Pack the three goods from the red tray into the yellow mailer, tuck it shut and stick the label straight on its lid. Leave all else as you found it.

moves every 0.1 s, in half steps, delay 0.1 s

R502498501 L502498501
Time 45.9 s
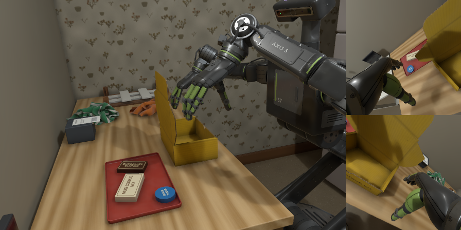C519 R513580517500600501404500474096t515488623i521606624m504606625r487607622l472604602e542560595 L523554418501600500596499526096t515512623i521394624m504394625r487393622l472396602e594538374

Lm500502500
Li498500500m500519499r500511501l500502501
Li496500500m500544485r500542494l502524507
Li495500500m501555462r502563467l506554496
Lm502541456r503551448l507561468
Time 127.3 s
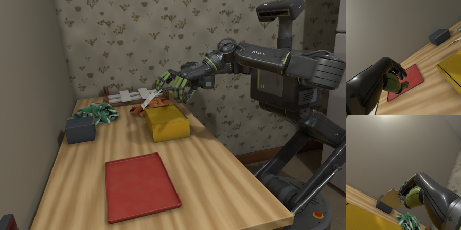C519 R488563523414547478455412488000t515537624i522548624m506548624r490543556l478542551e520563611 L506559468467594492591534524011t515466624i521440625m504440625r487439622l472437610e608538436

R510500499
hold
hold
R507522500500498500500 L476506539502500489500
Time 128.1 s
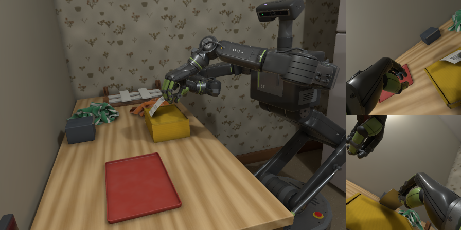C519 R491572523415547477455412488000t515537624i522548624m506548624r490543556l478542551e521569611 L495564486485599498596515525011t515466624i521440625m504440625r487439622l472437610e590535451

R519530503 L443518590508500477500e420496603
R517526504 L443520590507500478500e425504614
R517526504 L445522586506500480500e433510623
R517524504 L457532577504500486500e451518607
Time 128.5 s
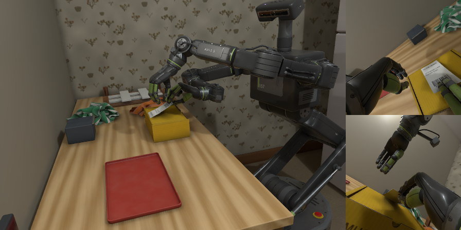C519 R495579524415547477455412488000t515537624i522548624m506548624r490543556l478542551e522573611 L483569505503600503597496525011t515466624i521440625m504440625r487439622l472437610e573536476

R517524504 L470542564504500493500e467524579
R513518502 L481548550502500501500
R512516501e502504494 L491550539499500504500
R508510498 L496548531498500506500
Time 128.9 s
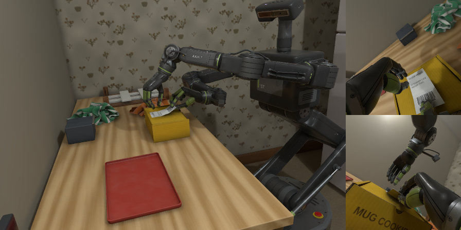C519 R497584525415547477455412488000t515537624i522548624m506548624r490543556l478542551e522575610 L478579517505600505597494525011t515466624i521440625m504440625r487439622l472437610e568541487

R506502499 L501544524498500506500
Rt499511496m499496499 L502536516500500507500
L502530504
L504526501499500504500
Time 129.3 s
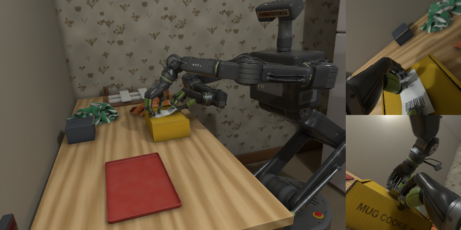C519 R498584525415547477455412488000t514537624i522548624m506548625r490543556l478542551e522575610 L477587521500600504597499525010t515466624i521441625m504441624r487439622l472437610e568545486

L507534500499500502500m500498501
R500498500501500498500 L504536501
Lt501501500m500498501
hold
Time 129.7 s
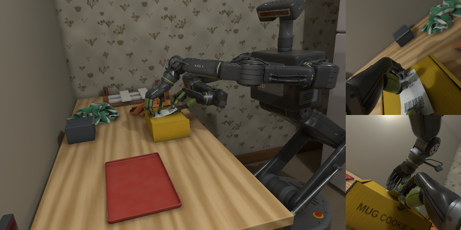C519 R498584525415547477454412488000t514537624i522548624m505548625r490543556l478542551e522575610 L478587521498600504597501525010t515466624i521440625m504441624r487439622l472437610e568545485

Li500499501m500497502
Rt500508498i499495499m500496498 Lt501501501
Rt500503499i500498499m500499499
Rt500499500i500501500m500501500 Lt501496499i500501499m500499500
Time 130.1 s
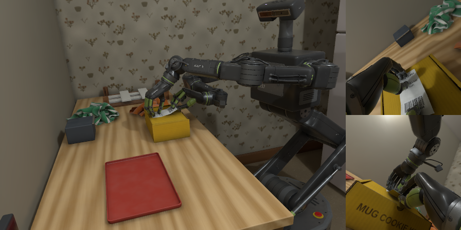C519 R498584525415547477454412488000t514536624i523548625m506548625r490543556l478542551e522575610 L478587521497600504597502525010t515466624i521441625m504441625r487439622l472437610e568545485

Rt500497499i500504499m500504500 Lt501493498i500503499m500501500
Rt500496500i500503499m500506501 Lt501495499i500502499m500500501
Rt500493500i502516501m500513500r500498504l500498504 Lt501494499i500503500m500501501
Rt500492500i501513501r500499503l500499503 Lt501492498i500504499
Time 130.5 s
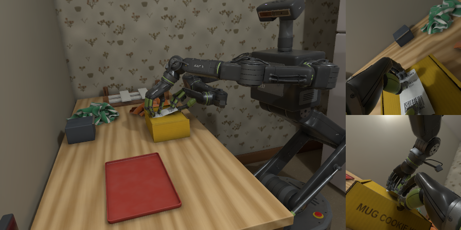C519 R498584525415547477454412488007t515531624i523552624m506555626r490543557l478541552e522575610 L478587521498600504597501525009t514465624i521441625m504442624r487439622l472437610e568545485

Rt501493500r500498507l501498506 Lt501493498
R501500498500500500500m501503500r500499504l501500503 Lt501495499i500501500
R507500500r500500504l500500503 L501534498t501497500m500499501
R512500501r500500502l500500502 Li500498501
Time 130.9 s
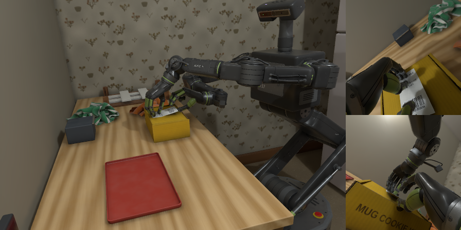C519 R498584525415547477455412488020t515527624i523562625m506562625r490541563l478540557e522575610 L478587521498600504597501524006t514464623i521444624m504442624r487439622l472437610e568545485

R516500501r500500502 Lt501498500
R518498502 Lt501499500
R516498501r500500501l501500501 Lt501500500i500497501m500498501
R516498501r500499501
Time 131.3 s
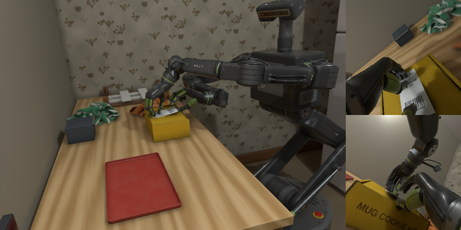C519 R499584526414547478455412488020t516527624i523562625m506563625r490541565l478540558e522576610 L478587521499600504597500524006t514465623i521444624m504442624r487439622l472437610e568545485

R514498500t498497500
R513498499r500499501l500499501
R503500499t499499500 Lt501498500i500498500m500499501
R498500499t500502500 Lt501497500i500499500
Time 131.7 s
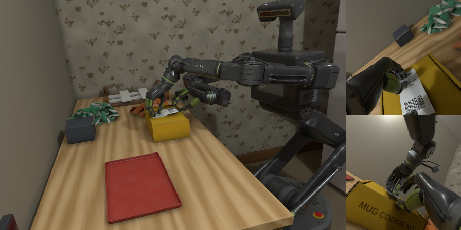C519 R502583526415547477455412488022t515525624i523562625m506563625r490540566l479539559e522576610 L478587521498600504597501524007t514464623i521444624m504442624r487439622l472437610e568545485

R498500499
R498500499t500504500 Lt501495499i500501500m500500501
Rt500505500
hold
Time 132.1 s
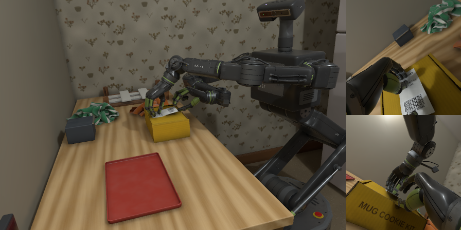C519 R502583526415547477455412488019t515528624i523562625m506563625r490540566l479539560e522576610 L478587521498600504597501524006t514464623i521443624m504442624r487439622l472437610e568545485

Lt501496499i500500501
Lt501497499
Lt501497500i500499500
R498500499 Lt501498500m500498501
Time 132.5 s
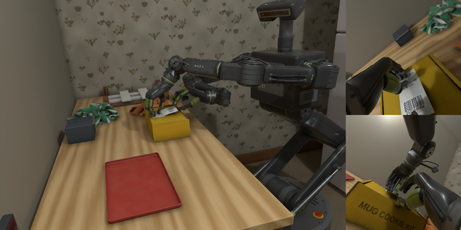C519 R502583526415547477454412488016t515531624i523562625m506563625r490540566l479539560e522576610 L478587521498600504597501524005t514464623i521444624m504443624r487439622l472437610e568545485

R502500501t500493500i500508500m500507500 L502532501t501499500m500498501
R515500510 L498528513t501501500i500497501m500498501r500499500l500499500
R526498527502498497500e505512522 L498522525t501504501i500495501m500496501r500498500l500498500
R515496558503494492500e511510570 L503518521t502506502i500494502m500495502r500497500l500497500
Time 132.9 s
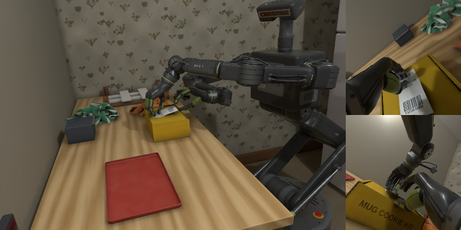C519 R505583528415548477454412487029t515525624i523569625m506569625r490540566l479539560e522577611 L478587522499600503597500525006t512463623i521443624m504442623r487438622l472436610e568545487

R496494586503490488500e519490616 L508514510t504507502i500493502m500494502
R478490595505490484500e528466639 L512514489t504508502i501493502m500495502
R467486593507490483500e543452641 L517514475t503509502i501492502m500495502
R463482588506492480500e557446636 L521516464t501509502m500495502
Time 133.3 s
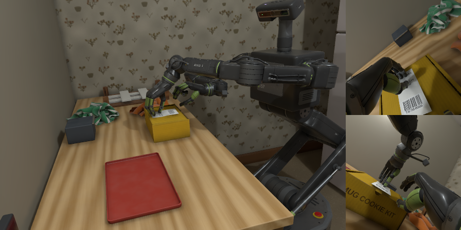C519 R503582545422556474447417481030t515524624i523570625m506569625r490540566l479539560e526574631 L479587523498600504597501524012t516466624i521439625m504438624r487436622l472434610e568545485

R461482585506494480500e569448624 L527516463498498499500i500494501
R458476582509494479500e581446613 L535518475498498499500t497508501e519496457
R456470581511492476500 L538518494498500499500t495508501
R456458574510492473500 L529518514t495508501
